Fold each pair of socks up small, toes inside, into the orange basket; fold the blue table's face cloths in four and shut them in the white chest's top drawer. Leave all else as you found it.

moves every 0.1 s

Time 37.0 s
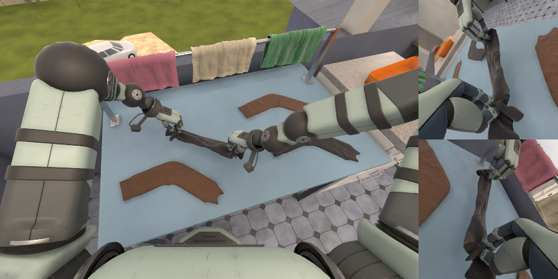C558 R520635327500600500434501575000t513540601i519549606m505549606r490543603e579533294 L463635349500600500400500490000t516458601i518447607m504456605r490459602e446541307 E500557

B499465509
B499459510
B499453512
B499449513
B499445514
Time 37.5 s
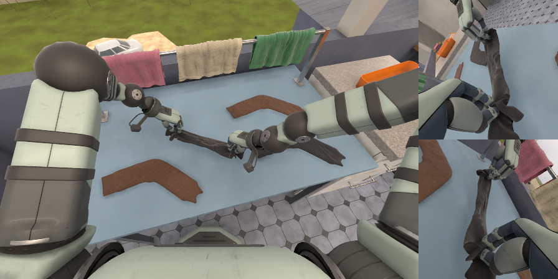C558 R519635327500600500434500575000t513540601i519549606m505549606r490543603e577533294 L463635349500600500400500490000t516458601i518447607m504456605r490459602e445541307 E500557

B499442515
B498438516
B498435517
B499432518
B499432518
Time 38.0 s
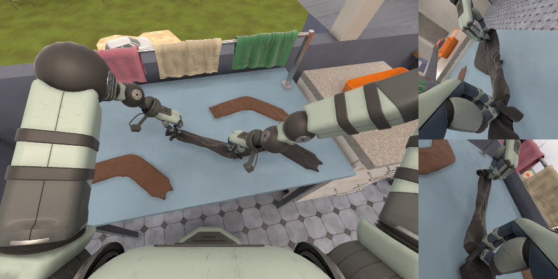C558 R519635327500600500434500575000t513540601i519549606m505549606r490543603e576533294 L463635349500600500400500490000t516458601i518447607m504456605r490459602e444541307 E500557

R500500499 B499431518
B499430518
B499431517
B498432517
B498434517
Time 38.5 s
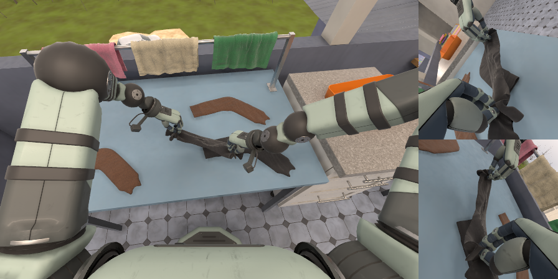C558 R519635327500600500434500575000t513540601i519549606m505549606r490543603e576533294 L462635349500600500400500490000t516458601i518447607m504456605r490459602e443541307 E500557

B499436517
B499439516
B499442515
B498446514
B499451512
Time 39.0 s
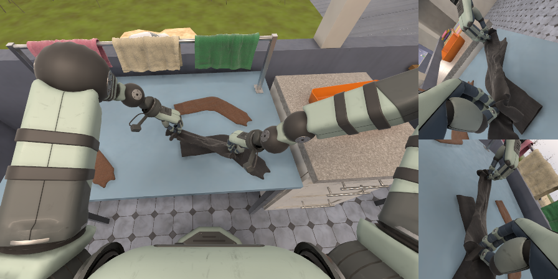C558 R519635327500600500434500575000t513540601i519549606m505549606r490543602e576533294 L462635349499600500400499490000t516458601i518447607m504455605r490459602e444541307 E500557

B499455511
B499461510
B499467509
B499473507
B499479506
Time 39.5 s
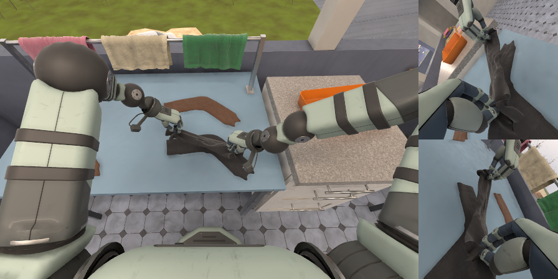C558 R519635327500600500434500575000t513540601i519549606m505549606r490543602e577533294 L462635349499600500400499490000t516458601i518447607m504455605r490459602e445541306 E500557

B499485504
B500492502
hold
hold
hold
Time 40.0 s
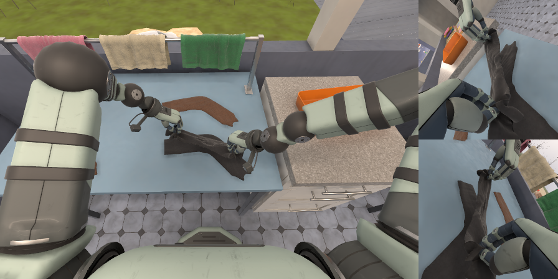C558 R519635327500600500434500575000t513540601i519549606m505549606r490543602e579533294 L462635349500600500400500490000t516458601i518447607m504455605r490459602e447541306 E500557

hold
hold
hold
hold
hold
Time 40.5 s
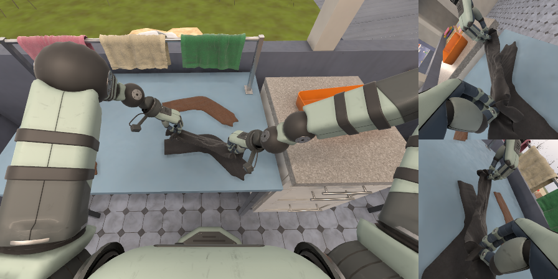C558 R519635327500600500434500575000t513540601i519549606m505549606r490543602e579533294 L462635349500600500400500490000t516458601i518447607m504455605r490459602e447541306 E500557

hold
hold
hold
hold
R502500505 L502499504
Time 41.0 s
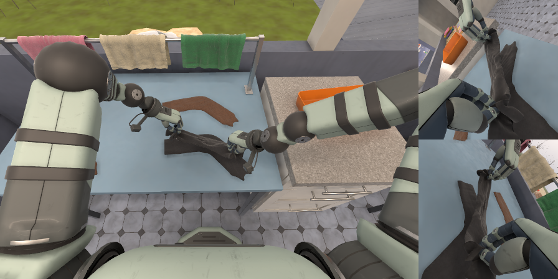C558 R519635327500600500434500575000t513540601i519549606m505549606r490543602e579533294 L463635349500600500400500490000t516458601i518447607m504455605r490459602e447541306 E500557

R505500511 L505500510
R507500515 L506501514
R507501515 L506501515500499500500
R507502516 L506501515
R506502516 L507502515
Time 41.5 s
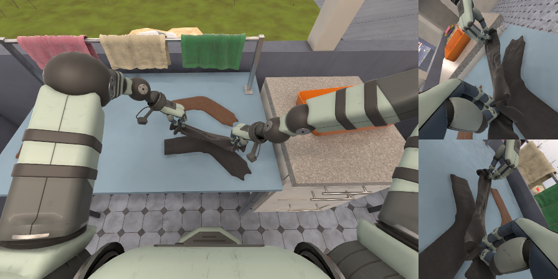C558 R523636335500600500434500575000t513540601i519549606m505549606r490543602e581534294 L466636357500600500401499490000t516458601i518447607m504455605r490459602e445546308 E500557

R506503515 L506504514
R506504515 L506505514501499500500
R506505514501499500500 L506506513
R506506512 L506507511500499499500
R505507511 L504508510
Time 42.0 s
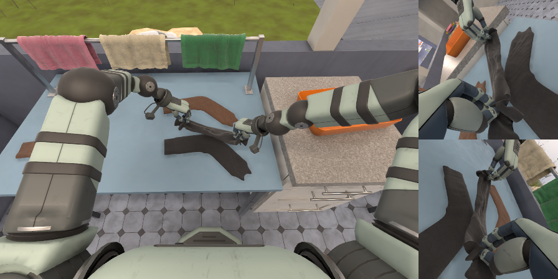C558 R526639343500600500433500574000t513540601i519549606m505549606r490543602e581538296 L469639365500600500401500488000t516458601i518447607m504455605r490459602e442554311 E500557

R504508509 L503508508501499500500
R503509507 L502509506501499500500
R502509504 L503509503
R501511501 L501511501
R500512500 L500513499
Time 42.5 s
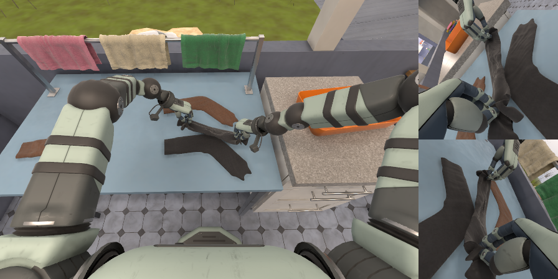C558 R527644346500600500433500574000t513540601i519549606m505549606r490543602e581542299 L470645368500600500401500487000t516458601i518447607m504455605r490459602e441562312 E500557

R499515498 L499517497
R498518497 L499518496
R498518495 L499517494
R498515494 L498515493
R497513491 L497512490
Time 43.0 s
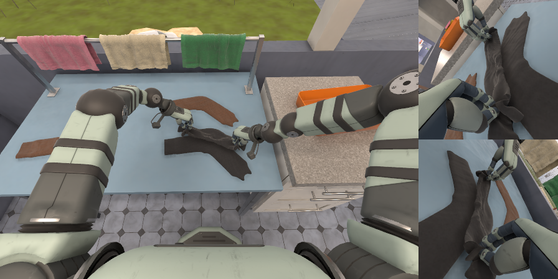C558 R526653345500600500433500574000t513540601i519549606m505549606r490543602e579549302 L470654366500600500401500487000t516458601i518447607m504455605r490459602e441567312 E500557

R496512488 L496511486
R495510485 L495509485
R495508485 L494509485
R495508486e501509502 L495508486
R495508487 L496507486
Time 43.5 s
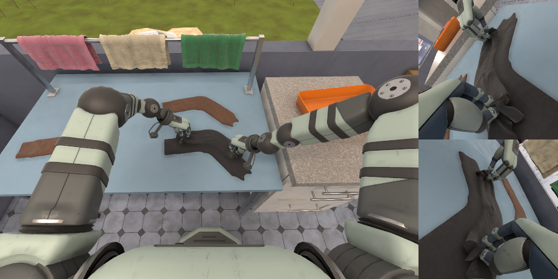C558 R524659338500600500433500574000t513540601i519549606m505549606r490543602e579553303 L467659359500600500401500487000t516458601i518447607m504455605r490459602e443566312 E500557

R496506487 L496506487
R496505487 L495505487
R496505488 L495504488
R495504489 L496504488
R496503490 L497503489
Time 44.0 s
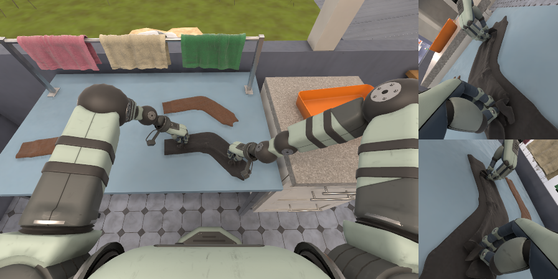C558 R522662332500600500433500574000t513540601i519549606m505549606r490543602e578555304 L465662353500600500401500487000t516458601i518447607m504455605r490459602e444564312 E500557

R497502490 L497502491
R498501493 L498501494
L499500497
hold
hold
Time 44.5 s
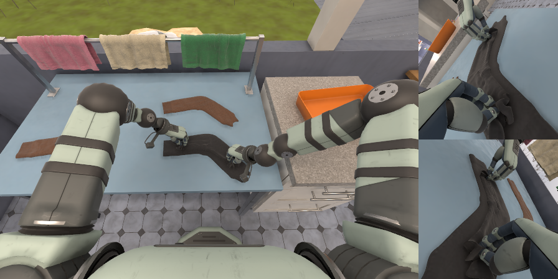C558 R521662330500600500433500574000t513540601i519549606m505549606r490542602e578556305 L464663351500600500401500487000t516458601i518447607m504455605r490459602e444564312 E500557

hold
hold
L499500499
L498500500
hold
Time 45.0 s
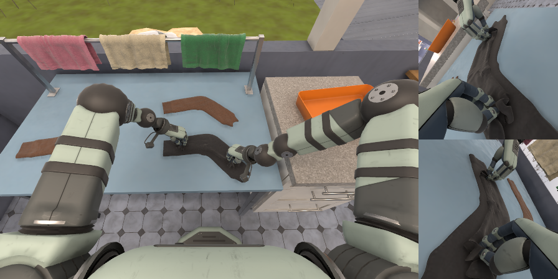C558 R521662330500600500433500574000t513540601i519549606m505549606r490542602e578556305 L464663352500600500401500487000t516458601i518447607m504455605r490459602e444564312 E500557

hold
hold
R500500498 L499500497
R499501497 L499501496
R498502496 L498501495
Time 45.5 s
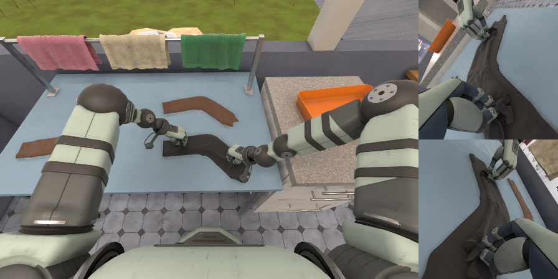C558 R521663330500600500433500574000t513540601i519549606m505549606r490542602e578556305 L464663351500600500401500487000t516458601i518447607m504455605r490459602e444564312 E500557

R498501495 L498501495
R498501495 L498501495
R499501496 L499501495
hold
L499500498
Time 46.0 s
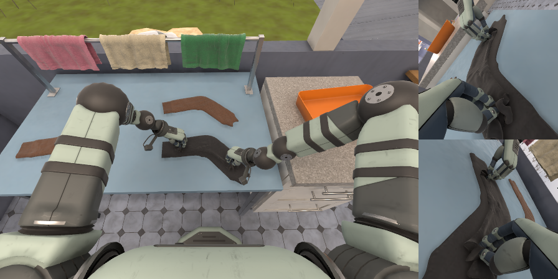C558 R520663328500600500433500574000t513540601i519549606m505549606r490542602e578557305 L463664350500600500401500487000t516458601i518447607m504455605r490459602e444563312 E500557

R499500499
hold
Rt504525484
Rt502513493i498489495m498496497r499507501 Lt500487493i499517493m500501498r499492501
Rt500486503i499509500m498512500r499519501 Lt497514503i499496499m499484501r499481502
